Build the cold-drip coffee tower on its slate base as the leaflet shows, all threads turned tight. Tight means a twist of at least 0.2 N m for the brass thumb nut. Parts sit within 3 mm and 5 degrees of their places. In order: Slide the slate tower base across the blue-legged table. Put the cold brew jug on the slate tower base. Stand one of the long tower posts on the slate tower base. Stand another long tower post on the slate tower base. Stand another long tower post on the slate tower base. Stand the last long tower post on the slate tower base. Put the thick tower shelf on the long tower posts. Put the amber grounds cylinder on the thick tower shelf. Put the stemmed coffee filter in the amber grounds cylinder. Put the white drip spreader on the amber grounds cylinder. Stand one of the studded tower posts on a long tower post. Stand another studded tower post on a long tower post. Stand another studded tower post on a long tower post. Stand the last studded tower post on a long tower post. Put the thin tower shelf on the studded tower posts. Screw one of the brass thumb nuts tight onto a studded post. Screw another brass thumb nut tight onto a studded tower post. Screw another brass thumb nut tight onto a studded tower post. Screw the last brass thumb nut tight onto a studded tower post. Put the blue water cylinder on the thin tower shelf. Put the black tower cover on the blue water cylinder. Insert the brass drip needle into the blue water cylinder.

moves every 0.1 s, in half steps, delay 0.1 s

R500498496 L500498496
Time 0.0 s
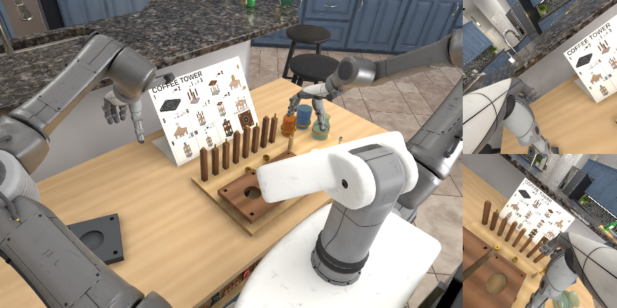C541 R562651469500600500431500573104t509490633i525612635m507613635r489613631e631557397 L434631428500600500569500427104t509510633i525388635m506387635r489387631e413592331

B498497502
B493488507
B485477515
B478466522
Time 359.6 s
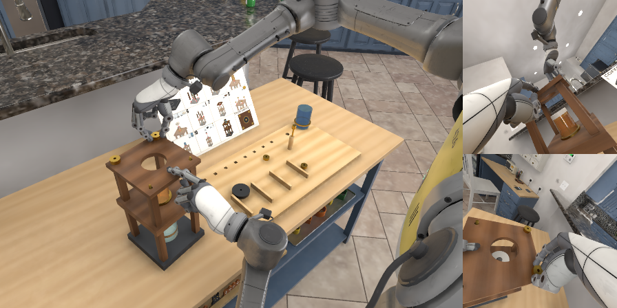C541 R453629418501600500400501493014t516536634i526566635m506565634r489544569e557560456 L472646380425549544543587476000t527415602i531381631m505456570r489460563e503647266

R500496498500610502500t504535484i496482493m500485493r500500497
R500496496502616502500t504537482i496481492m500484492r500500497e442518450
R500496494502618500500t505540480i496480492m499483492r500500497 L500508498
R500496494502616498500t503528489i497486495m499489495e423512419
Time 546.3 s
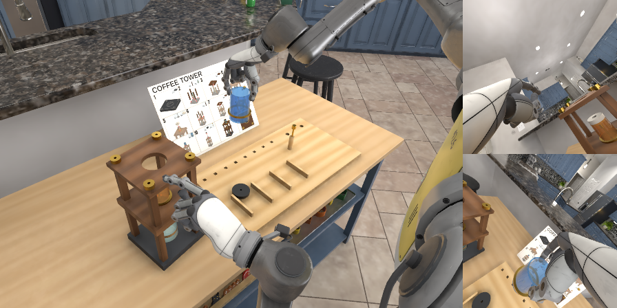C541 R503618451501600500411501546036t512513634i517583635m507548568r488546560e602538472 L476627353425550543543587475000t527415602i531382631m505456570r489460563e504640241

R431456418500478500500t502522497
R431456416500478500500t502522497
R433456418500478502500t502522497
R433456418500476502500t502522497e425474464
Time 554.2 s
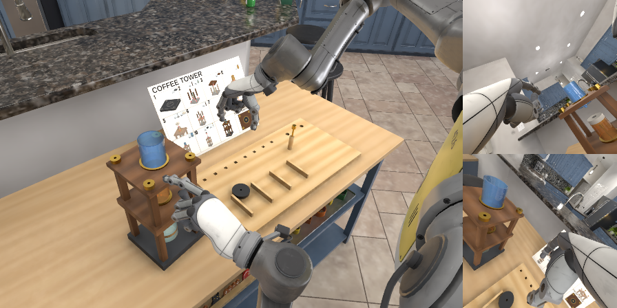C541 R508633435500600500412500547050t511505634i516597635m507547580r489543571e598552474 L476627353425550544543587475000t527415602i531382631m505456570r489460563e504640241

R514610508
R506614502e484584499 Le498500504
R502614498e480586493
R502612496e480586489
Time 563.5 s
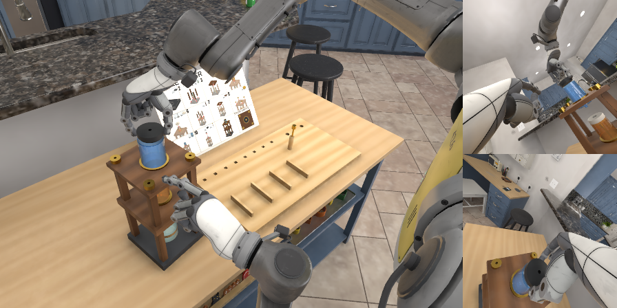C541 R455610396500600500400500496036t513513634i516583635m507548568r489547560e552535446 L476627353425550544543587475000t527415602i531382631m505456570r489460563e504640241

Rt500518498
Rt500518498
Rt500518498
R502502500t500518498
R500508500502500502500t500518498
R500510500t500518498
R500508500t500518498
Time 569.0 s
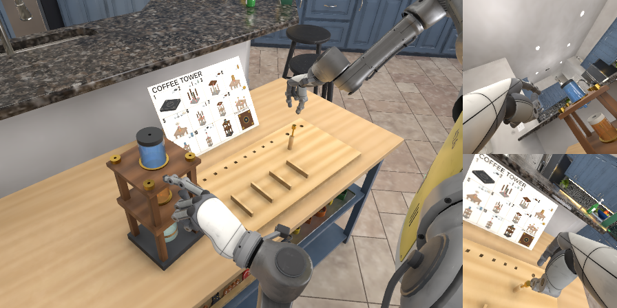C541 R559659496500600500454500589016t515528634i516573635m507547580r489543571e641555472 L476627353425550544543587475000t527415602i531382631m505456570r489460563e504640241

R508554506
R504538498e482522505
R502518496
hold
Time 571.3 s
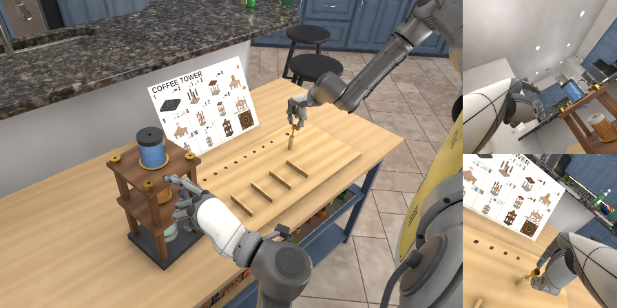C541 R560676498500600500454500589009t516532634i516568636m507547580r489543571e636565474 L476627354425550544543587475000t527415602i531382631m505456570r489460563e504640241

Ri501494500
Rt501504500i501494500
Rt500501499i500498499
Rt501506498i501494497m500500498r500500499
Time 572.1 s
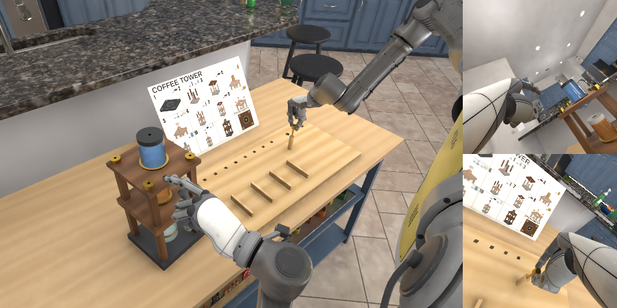C541 R560676498500600500454500589002t516536634i518562635m507547577r489543568e637564474 L476627353425550544543587475000t527415602i531382631m505456570r489460563e504640241

R500448496t501512497m500500497r500500497
R498424494t501512497m500500497r500500497
R492412490t501512497m500500497r500501497e516446493
R483410481e508448492
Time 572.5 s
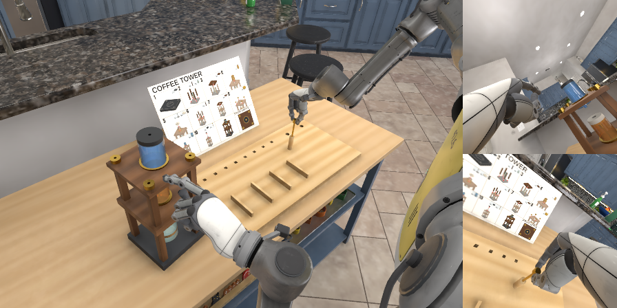C541 R560665497499600500454499589002t516536634i518562635m507547573r489543564e641556473 L476627354425550544543587475000t527415602i531382631m505456570r489460563e504640241

R471416471t501512496m500500497r500501497
R461428459498490498500
R452436450500478498500t501512496m500501497r500501498
R442440442500474500500
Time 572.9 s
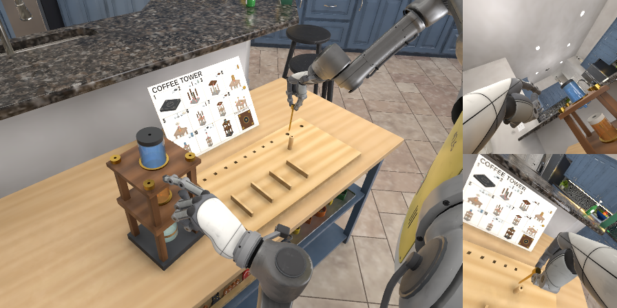C541 R553648491500600500450500586002t516536634i518563635m507547570r489545561e641549471 L476627353425550544543587475000t527415602i531382631m505456570r489460563e504640241

R436438434500476500500
R432438430500478500500e458480507
R430438430500478500500t501512497r500501500e450478506
R430440430500478500500e448478506
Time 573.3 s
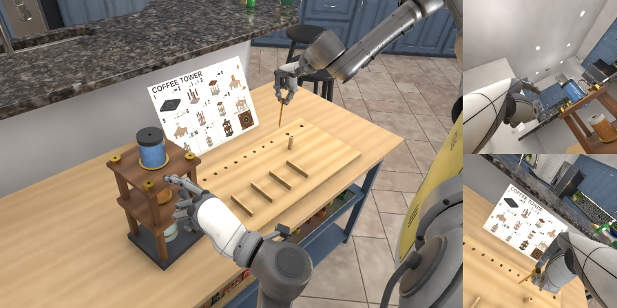C541 R540636478500600500436500576003t516536634i518563635m507548568r489546560e634545473 L476627353425550543543587475000t527415602i531382631m505456570r489460563e504640241

R430440430500480500500e444480504
R432438432500480500500e442476502
R432438432498478500500
R432438430498478500500
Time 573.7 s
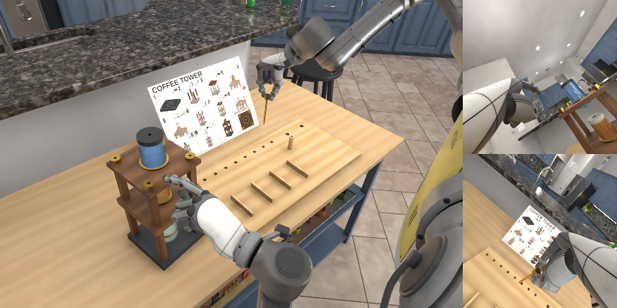C541 R525624464500600500425500566003t516536634i518563635m507548568r489546560e622540473 L476627353425550543543587475000t527415602i531382631m505456570r489460563e504640241

R432440430500478500500
R432440430500478500500e430468490
R430438430500478500500e428464486
R432438432500478500500e431464482
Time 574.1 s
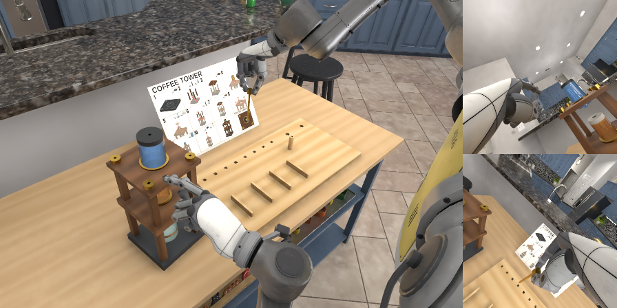C541 R510611450500600500415500553003t516536634i518563635m507548568r489546560e608533471 L476627353425550543543587475000t527415602i531382631m505456570r489460563e504640241

R432438432500478500500e431464480
R432438430500478502500e431466476
R432438432500478502500e431466472
R432438432500478502500e431468468
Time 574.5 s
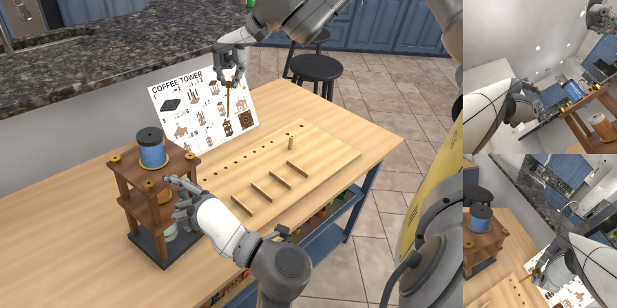C541 R495599435500600500408500538003t516536634i518563635m507548568r489546560e594526466 L476627353425550543543587475000t527415602i531382631m505456570r489460563e504640241

R432438432500478500500e433468466
R434438430500478500500e433470462
R434440432500480502500e437470460
R434440432500480502500
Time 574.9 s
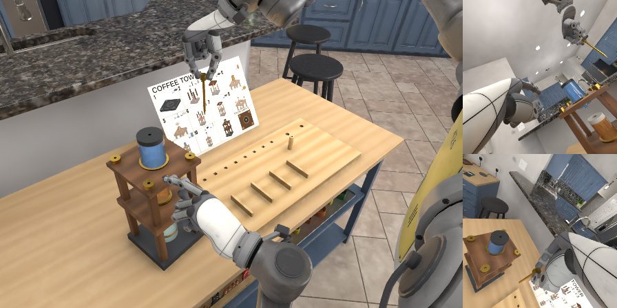C541 R478585419501600500402501521003t516536634i518563635m507548568r489546560e580518458 L476627353425550543543587475000t527415602i531382631m505456570r489460563e504640241

R434438432500478502500
R434438432500478502500
R434444434500478502500
R438466438500478502500e438496452
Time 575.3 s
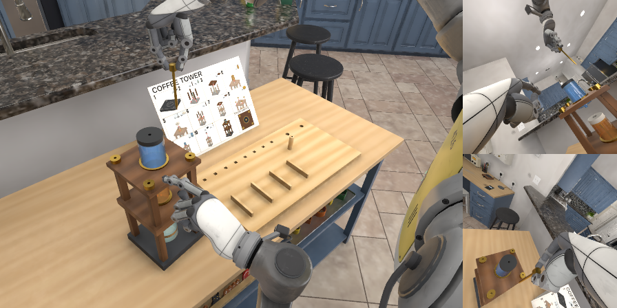C541 R465574407501600500400501507003t516536634i518563635m507548568r489546560e567514448 L476627353425550543543587475000t527415602i531382631m505456570r489460563e504640241

R446494444500480502500e441508458
R463528463500488502500e455522477
R483556481e468534495
R496558496e482532505
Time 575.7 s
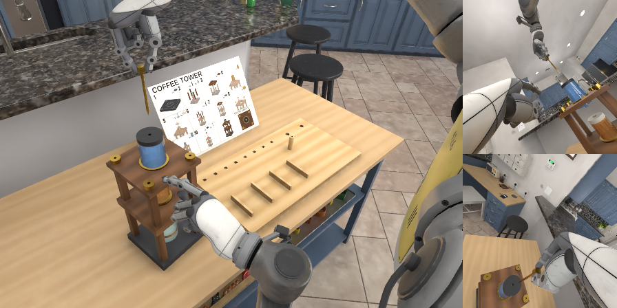C541 R455575396501600501400501495003t516536634i518563635m507548568r489546560e557517442 L475627353425550544543587475000t527415602i531382631m505456570r489460563e504640241

R504542500
R506520502
hold
hold
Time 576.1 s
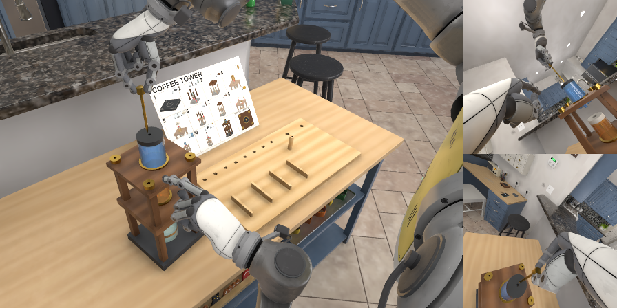C541 R454583396500600500400500496003t516536634i518563635m507548568r489546560e556520443 L476627353425550544543587475000t527415602i531382631m505456570r489460563e504640241

hold
hold
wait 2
R506498502
hold
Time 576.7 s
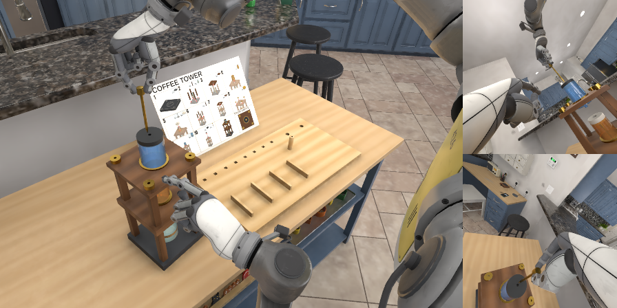C541 R454583396500600500400500496003t516536634i518563635m507548568r489546560e557520443 L476627353425550544543587475000t527415602i531382631m505456570r489460563e504640241

R506498502
hold
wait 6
R504498498
hold
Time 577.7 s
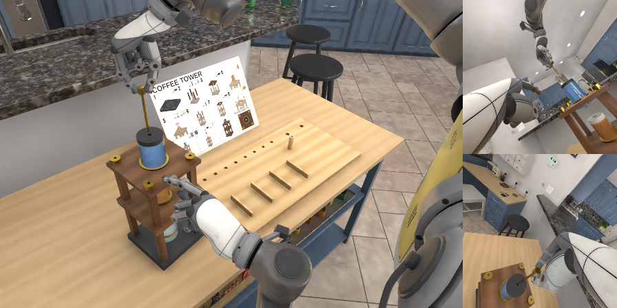C541 R455583397500600500400500496003t516536634i518563635m507548568r489546560e557520444 L476627353425550544543587475000t527415602i531382631m505456570r489460563e504640241

hold
hold
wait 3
R504500502t503513496i501489497
R504506502500500498500
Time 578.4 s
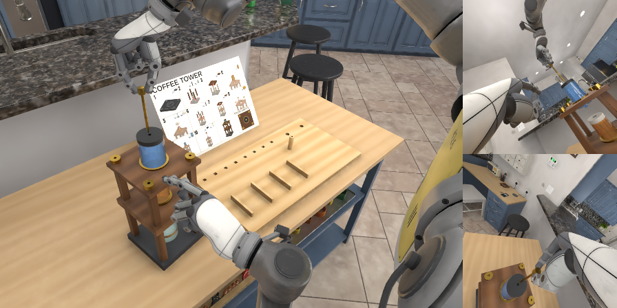C541 R455584397500600500400500496003t516537634i517563636m507548568r489546560e557520444 L476627353425550544543587475000t527415602i531382631m505456570r489460563e504640241

R504510502
R504510502
R504508502
R504508502
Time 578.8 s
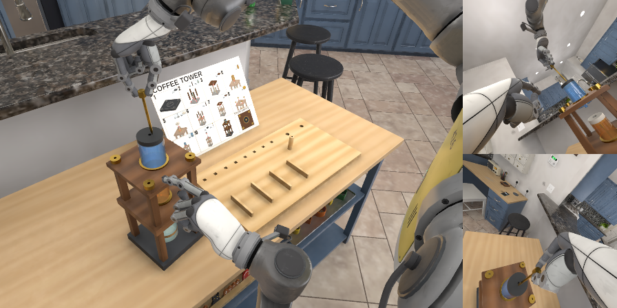C541 R455585397501600500400501496002t516537634i517564636m507548568r489546560e556521444 L476627353425550544543587475000t527415602i531382631m505456570r489460563e504640241

R504512500
R504498500
Rt502511497i502487496
hold
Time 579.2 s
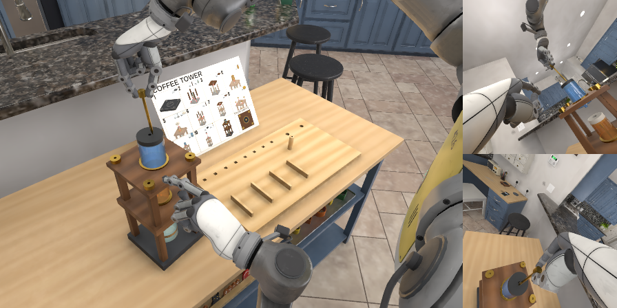C541 R455585397501600500400501496002t516537634i517564636m507548568r489546560e556521444 L476627353425550544543587475000t527415602i531382631m505456570r489460563e504640241

hold
hold
hold
hold
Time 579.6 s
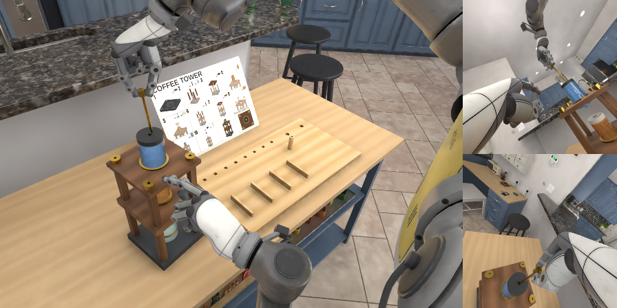C541 R455585397501600500400501496003t516537634i517563636m507548568r489546560e556521444 L476627353425550544543587475000t527415602i531382631m505456570r489460563e504640241

R504500502
R504502502
R504504500
hold
R504504500
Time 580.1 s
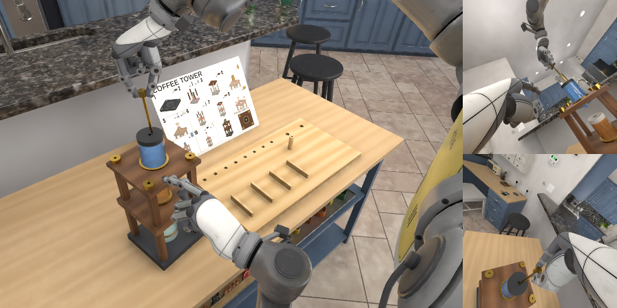C541 R455586397501600500400501496003t516537634i517563636m507548568r489546560e556522444 L476627353425550544543587475000t527415602i531382631m505456570r489460563e504640241

hold
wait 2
R502500500
R504498500
hold
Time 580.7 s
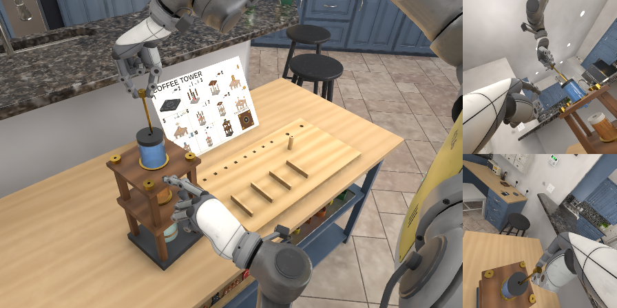C541 R455586397501600500400501496003t516537634i517563636m507548568r489546560e556522444 L476627353425550544543587475000t527415602i531382631m505456570r489460563e504640241

R502498500
R504496502
R504498502
R504500502
R504502500
